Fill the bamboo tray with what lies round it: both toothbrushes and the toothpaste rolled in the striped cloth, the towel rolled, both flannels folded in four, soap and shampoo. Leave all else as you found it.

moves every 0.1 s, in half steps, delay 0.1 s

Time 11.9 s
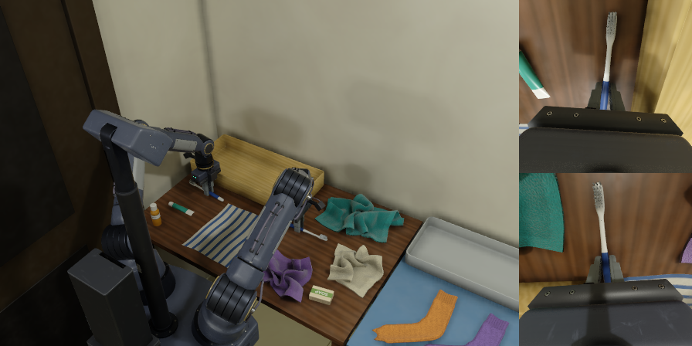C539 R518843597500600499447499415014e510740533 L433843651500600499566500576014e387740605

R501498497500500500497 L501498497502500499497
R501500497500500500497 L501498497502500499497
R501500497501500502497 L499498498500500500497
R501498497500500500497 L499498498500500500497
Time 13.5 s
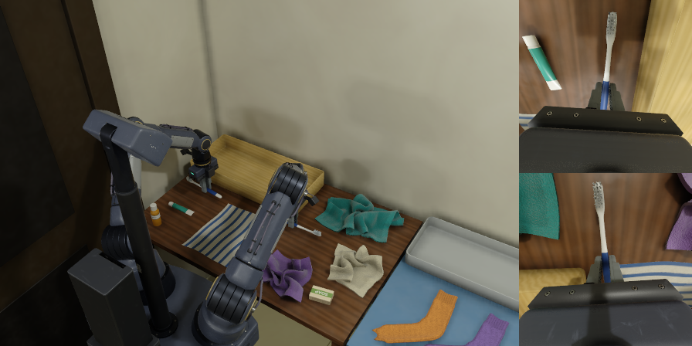C539 R512836596500600499447499415014e508735531 L431835648500600500565500576013e384735601

R431498502500502500497 L491490462501494502497
R426498502501502502497 L490490461500494500500
R420498504501502502497 L490490458500494500500
R417498504500502500497 L492490457500494500497
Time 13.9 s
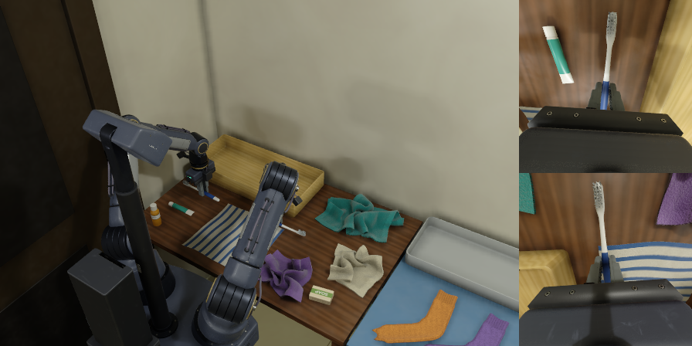C539 R498836597500600500446500416014e502732532 L429834640500600500561500579013e382730597

R413498504500502500500 L492490457500494500497
R419498505500504500500 L490492461498494501497
R423498505 L492494467500494500497
R429500503 L495496472500496500497
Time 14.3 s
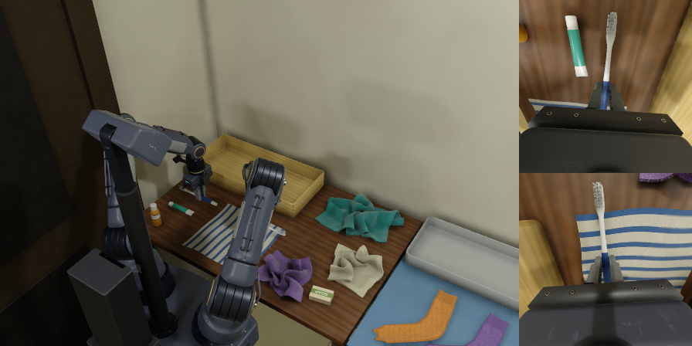C539 R480835598500600499444500417014e493731535 L427832632500600500558500581013e381725593

R436498503501502502497 L497496478500498500497
R448498502501502502497 L498496487500498500497
R461498500500500500497 L499496496500500500497
R473500499 L501498497500500500497
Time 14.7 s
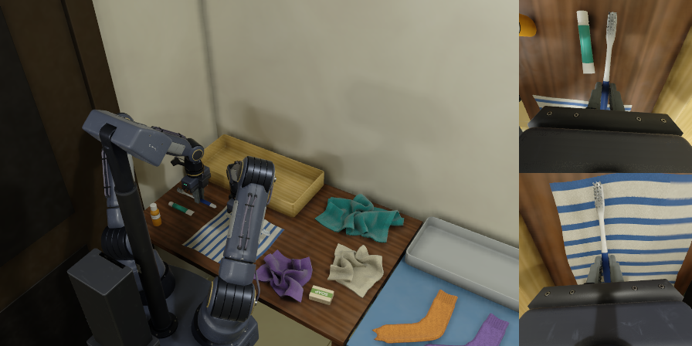C539 R468835599500600500443499418014e486731538 L427832629500600500556500583013e380723590

R484504499 L501498497500500500497
R489508498 L501498497500500500497
R493514497503500501497 L501498497500500500497
R495518496502500499497 L501498497500500500497
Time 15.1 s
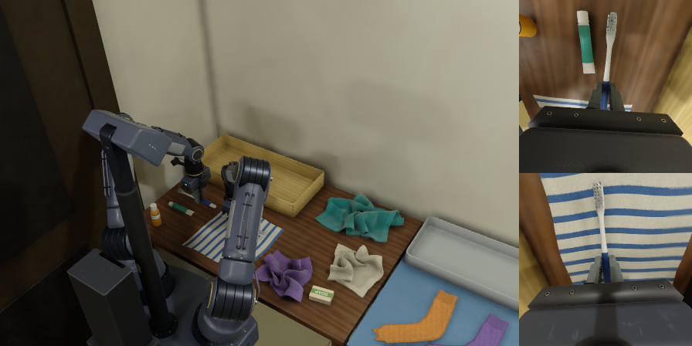C539 R464837600500600500444500417014e484731539 L427832629500600500556500583013e380723590

R495520496500500500497 L501498497500500500497
R496518498 L501498497500500500497
R499514498 L502498499500500500497
R499508498500500500497 L501498497500500500497
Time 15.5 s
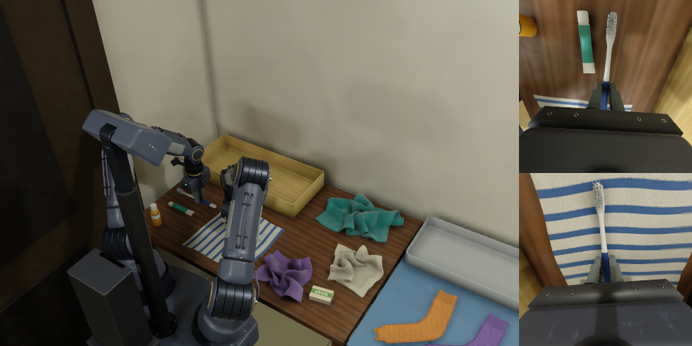C539 R463841599500600500444500417014e483733541 L427832629500600500556500583013e380723590

L501498497500500500497
L499498498500500500497
L499498498500500500497
L501498497501500502497
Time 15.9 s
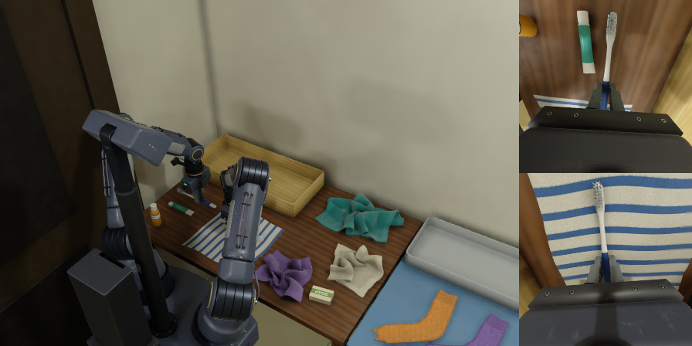C539 R463842600500600500444500417014e483734542 L427832629500600499556501583013e380724590

L501498497503500501497
hold
hold
R501498497502502499511 L501498497500500500497
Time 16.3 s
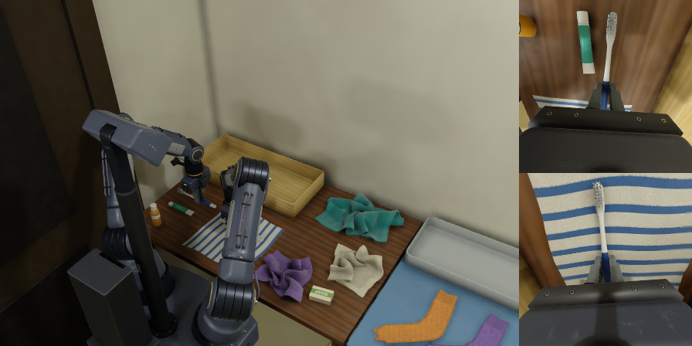C539 R463842600500600500444500417014e483734542 L427832629500600500556500583013e380723590

L501498497500500500497
R501494494 L501498497500500500497
R502488496 L501498497500500500497
R501478497 L501498497500500500497
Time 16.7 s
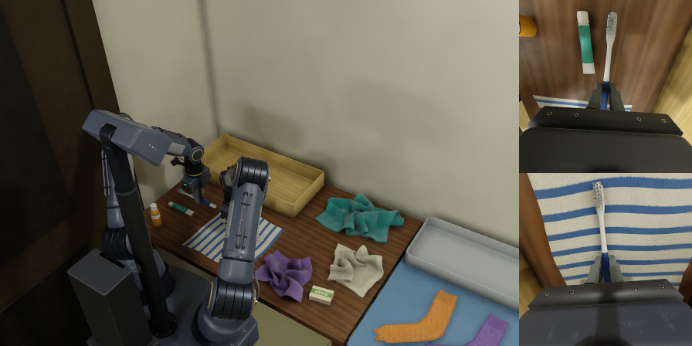C539 R463841599500600500443500418020e482733541 L427832629500600500556500583013e380723590

R502472499 L501498497500500500497
R503470498 L501498497500500500497
R505474497500500500512 L501498497500500500497
R510480493 L501498497500500500497
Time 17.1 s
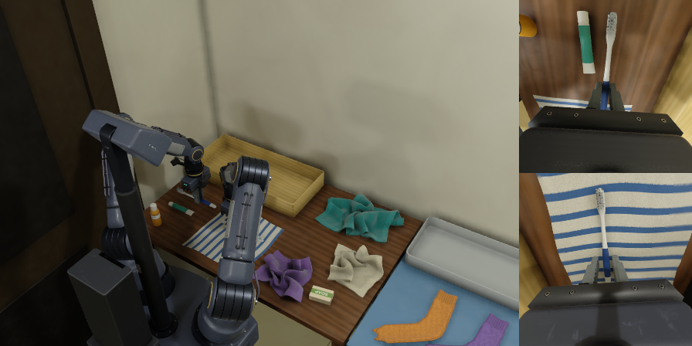C539 R463836599500600500443500418031e483731539 L427832629500600500556500583013e380723590

R518484490 L502498499500500500497
R531486486 L502498499500500500497
R545486481 L501498497500500500497
R558486475 L501498497500500500497
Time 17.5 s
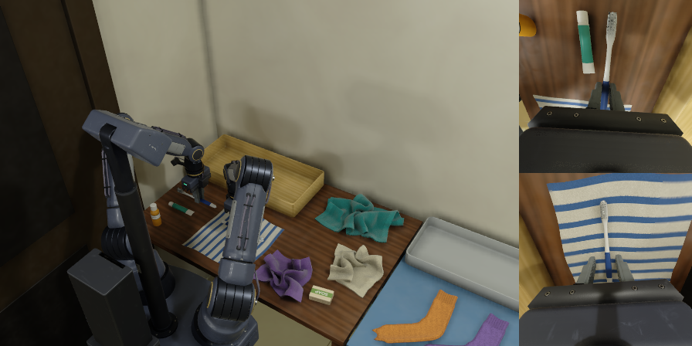C539 R468833598500600500443500418037e485729536 L427832629500600500556500583013e380723590

R566488472 L501498497500500500497
R569488469 L501498497500500500497
R573488469 L499498498500500500497
R577490466 L501498497500500500497
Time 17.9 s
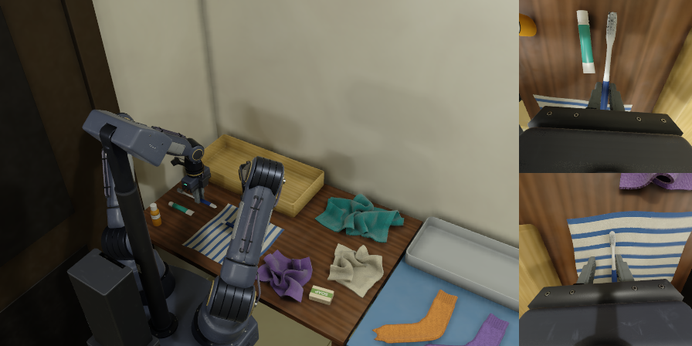C539 R482831592500600500443500418037e492726530 L427832629500600499556501583013e380724590

R575490468 L501498497502500499497
R573492469 L501498497503500501497
R566492472 L499498498501500502497
R558494475
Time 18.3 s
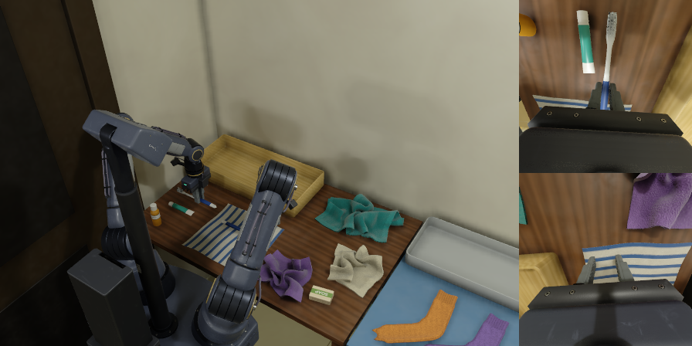C539 R497829586500600500443500418037e500724523 L427832629500600500556500583013e380723590

R550494477
R533496484 L501498497500500500497
R522496490 L499498498500500500497
R510498493 L499498498500500500497
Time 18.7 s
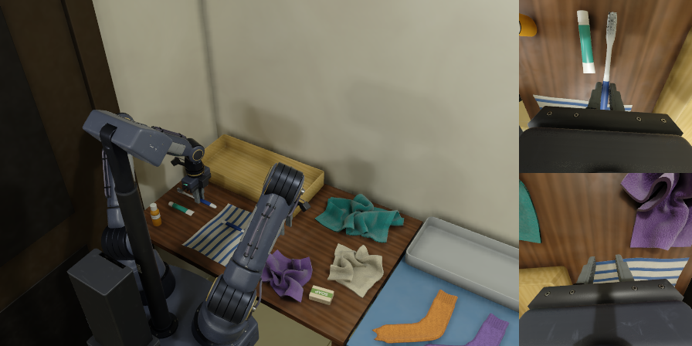C539 R506828582500600500443500418037e505723519 L427832629499600500556500583013e380723590

L499498498500500500497
R499498498 L501498497500500500497
L502498499502500499497
L500498500502500499497
L499498498500500500497
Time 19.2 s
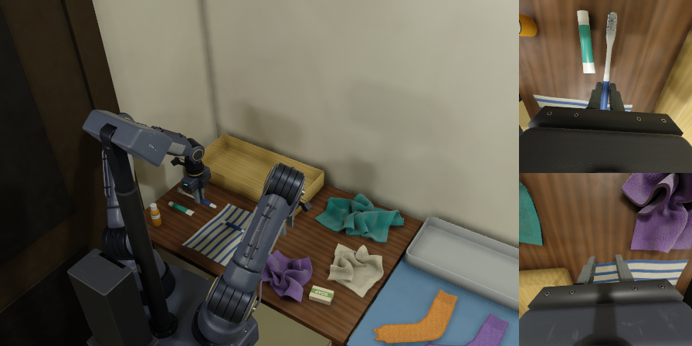C539 R507828582500600500443500418037e505723518 L427832629500600500556500583013e380723590

L498498497500500500497
L502500496500500500497
L506498491500500500497
L511498485500500500497
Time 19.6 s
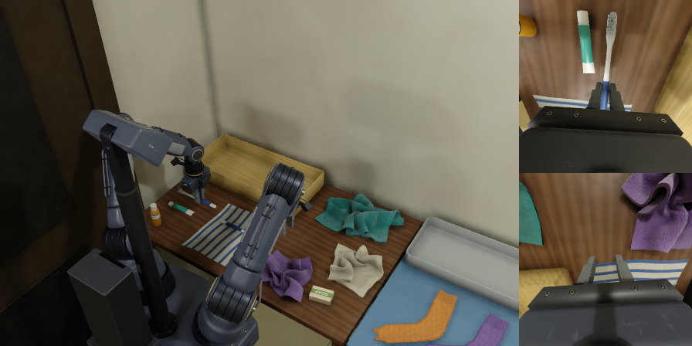C539 R507828582500600500443500418037e505723518 L427832629500600500556500583013e380723590

L523498474500500500497
L535500463500500500497
L546500451500500500497
L552500445500500500497
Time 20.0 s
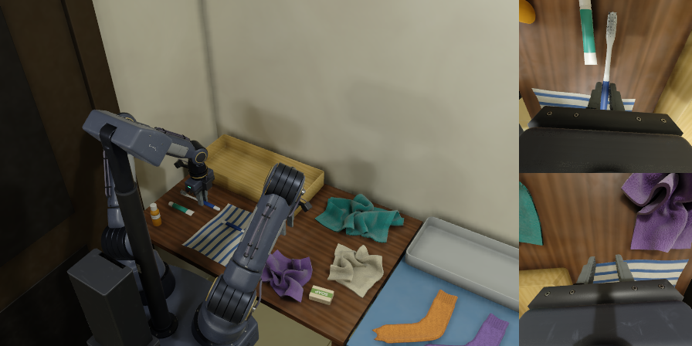C539 R507828582500600500443500418037e505723518 L432832624500600500556500583013e382723590

L557500438500500500497
L562502435500500500497
L564502431499500498497
L565502433499500498497
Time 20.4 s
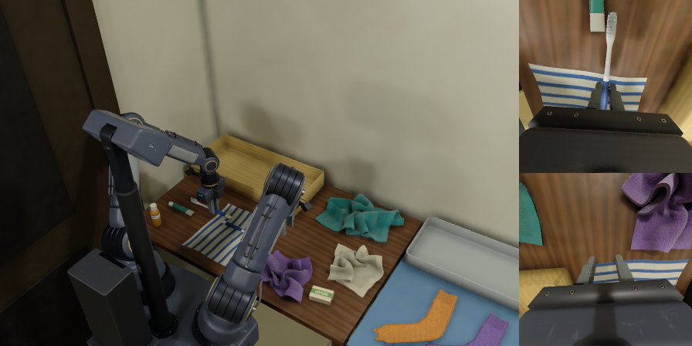C539 R507828582500600500443500418037e505723518 L443832612500600500556500583013e389722588

L562502435500500500497
L557502438500500500497
L552502445
L546502454499500498497
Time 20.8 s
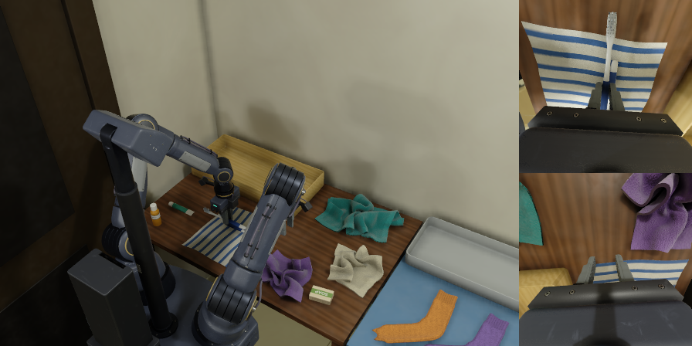C539 R507828582500600500443500418037e505723518 L456833599500600500556500583013e399722587

L534502464500502500497
L523504474500502500497
L513506484
L508508490
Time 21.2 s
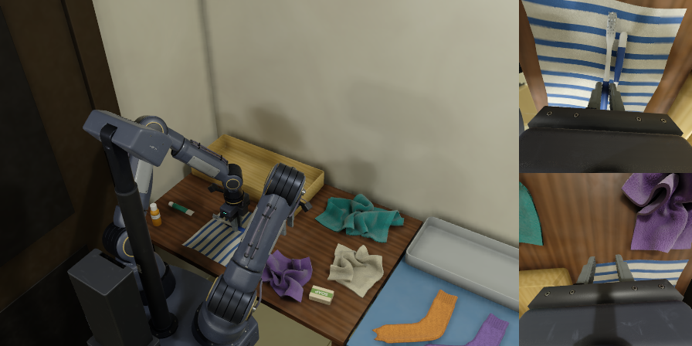C539 R507828582500600500443500418037e505723518 L464834591500600500557500582013e406723585

L505512494500498500497
L505516494500498500497
L504520495500500500497
L504520495500502500497
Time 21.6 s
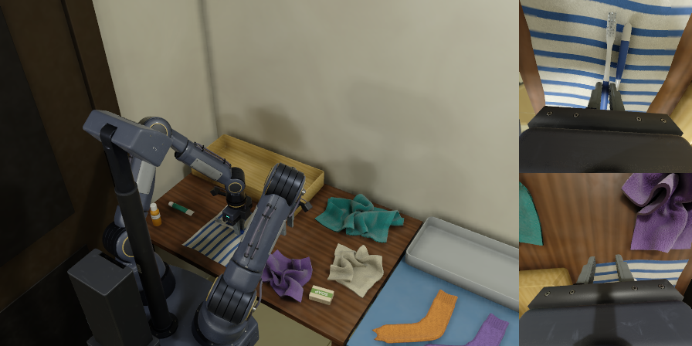C539 R507828582500600500443500418037e505723518 L466837590500600499556501583013e409724586

L502518496500500500497
L502516496502500499497
L501510497502500499497
L499506496500500500497
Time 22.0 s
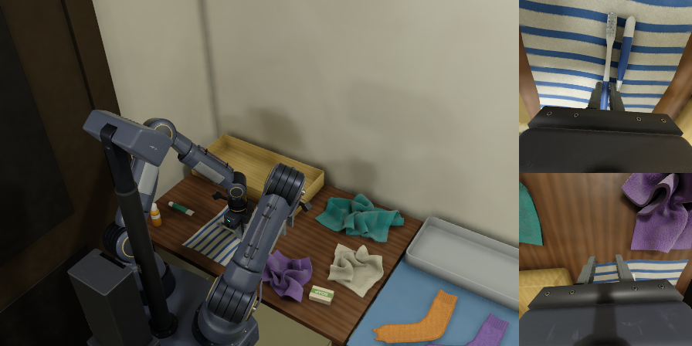C539 R507828582500600500443500418037e505723518 L467841589500600500557500582013e412726586

hold
L499502498500500500497
L500500500500500500497
L499500498500500500497
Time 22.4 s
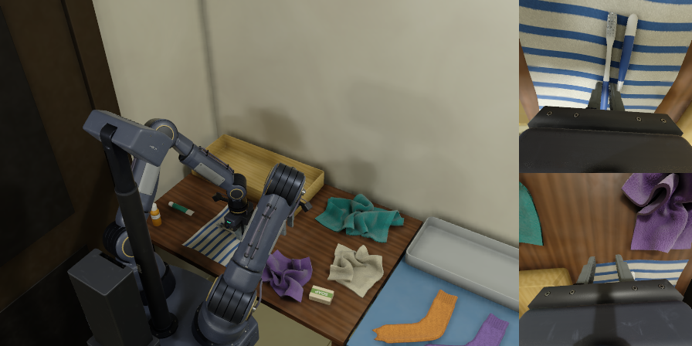C539 R507828582500600500443500418037e505723518 L467842589500600500557501582013e412727587

L499498498500500500506
hold
L498498501501500497500
hold
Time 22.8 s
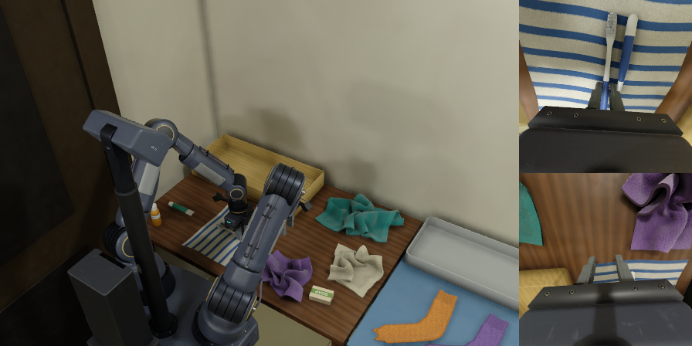C539 R507828582500600500443500418037e505723518 L467842589500600500557501582013e413727587

hold
hold
hold
hold
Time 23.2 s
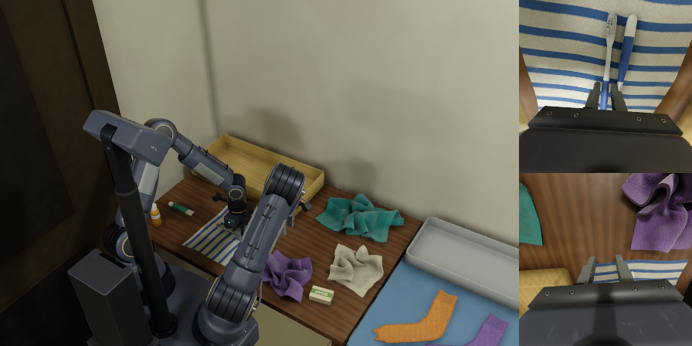C539 R507828582500600500443500418037e505723518 L467842589501600500557500582019e412726587

hold
hold
L499492498
L499484498
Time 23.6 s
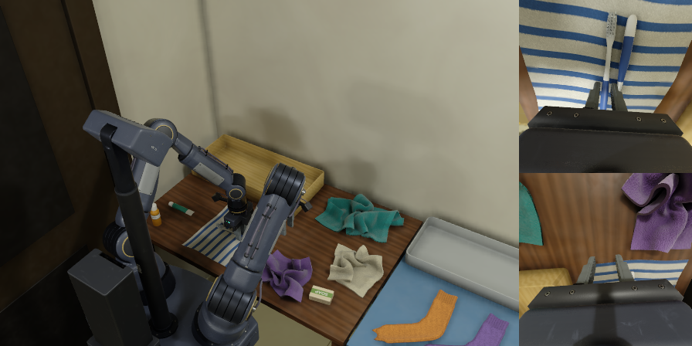C539 R507828582500600500443500418037e505723518 L467842589501600500557500582019e412726587

L499474498501502502500
L497470499
L497472499
L496476501500498500517
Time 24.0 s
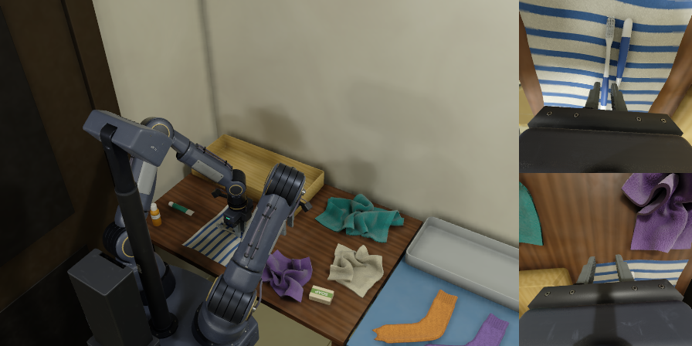C539 R507828582500600500443500418037e505723518 L466837589500600500557500582019e410725585

L491484504
L483490507
L470494516
L461494525
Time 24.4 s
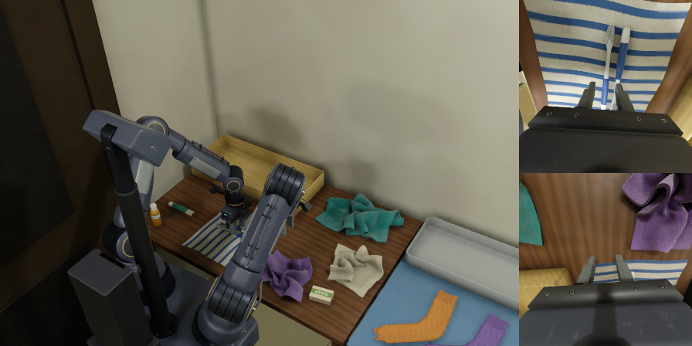C539 R507828582500600500443500418037e505723518 L464834591500600500557500582036e407723585

L448496534500498500500
L441494538
L431494545500498500500
L425496550500496500500
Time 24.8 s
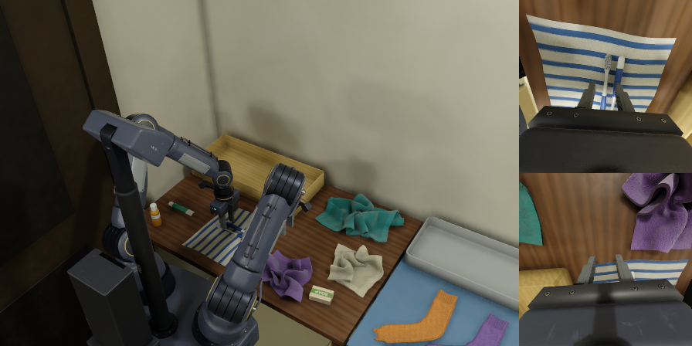C539 R507828582500600500443500418037e505723518 L453833598500600500556500583036e398721585

L420496553
L417496553
L418496554501498502500
L418496554501496502500
